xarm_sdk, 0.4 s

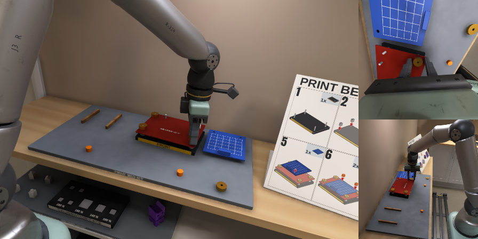R 422 -279 915, 0 0 -100, -96 -27 0, 34. Camera -142 -354 1261, 87 18 -46, 25 -96 9
arm.set_servo_cartesian([421.5, -279.5, 914.7, 179.8, 0.0, -74.3])
arm.set_gripper_position(264)

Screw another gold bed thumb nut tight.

arm.set_servo_cartesian([421.7, -279.3, 914.6, 179.8, 0.0, -23.1])
